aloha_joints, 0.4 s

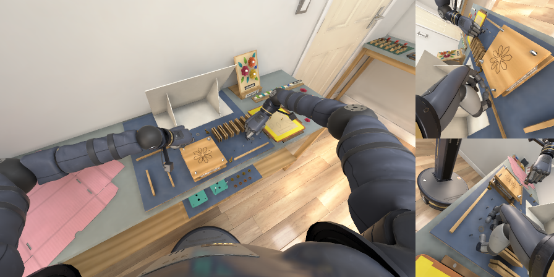R joints 73 36 -102 45 131 -80 -120, 554 -298 18, 0 0 -100, -46 89 0, 18, tips 17 24 107, 17 70 108, 6 44 74, -10 40 66, -22 39 59. L joints 63 39 -87 111 39 -50 6, 508 47 83, 35 13 -93, -34 94 0, 4, tips 18 -33 106, 18 -59 108, 6 -45 66, -10 -42 58, -22 -41 53. Torso joints 729. Base. Head -8 53. Camera 123 -11 632, 59 -8 -80, -13 -99 0
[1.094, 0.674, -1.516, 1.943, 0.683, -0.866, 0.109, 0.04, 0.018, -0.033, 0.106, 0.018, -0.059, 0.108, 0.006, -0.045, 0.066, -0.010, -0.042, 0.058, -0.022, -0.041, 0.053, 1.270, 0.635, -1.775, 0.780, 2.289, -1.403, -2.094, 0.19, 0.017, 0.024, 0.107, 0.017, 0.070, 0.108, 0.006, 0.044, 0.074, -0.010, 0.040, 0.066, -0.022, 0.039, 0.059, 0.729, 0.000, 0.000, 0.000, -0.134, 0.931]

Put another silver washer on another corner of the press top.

[1.086, 0.670, -1.518, 1.939, 0.674, -0.864, 0.112, 0.00, 0.018, -0.035, 0.105, 0.018, -0.055, 0.107, 0.006, -0.044, 0.068, -0.010, -0.041, 0.060, -0.021, -0.040, 0.054, 1.270, 0.634, -1.775, 0.778, 2.290, -1.404, -2.095, 0.19, 0.017, 0.024, 0.106, 0.017, 0.070, 0.108, 0.006, 0.044, 0.074, -0.010, 0.040, 0.065, -0.021, 0.039, 0.060, 0.729, 0.000, 0.000, 0.000, -0.131, 0.931]
